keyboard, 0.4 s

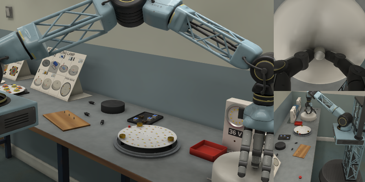R 367 468 947, 0 100 0, -38 0 -93, 19, tips 0 -22 176, 30 113 167, 0 20 178, -30 113 166. Camera 570, 1 27 96, 100 -2 0

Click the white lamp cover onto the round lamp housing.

> a56 r51 w56 q5 x14 index 0 -6 3 ring 0 -10 6
